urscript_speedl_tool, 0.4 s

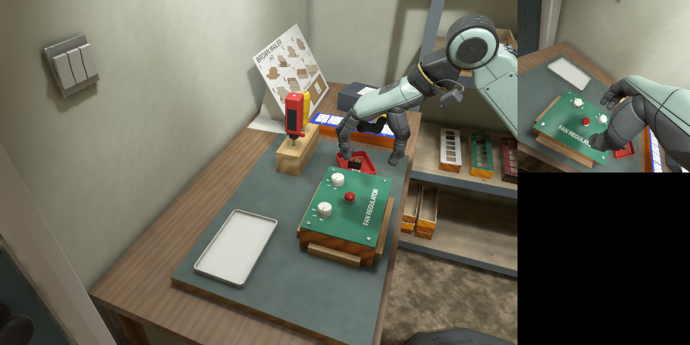R 208 420 610, 0 100 0, -91 0 42, 70, tips 20 11 148, 31 101 150, 8 101 150, -13 48 79. Base. Camera 649, -3 60 80, 100 6 0

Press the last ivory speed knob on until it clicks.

halt
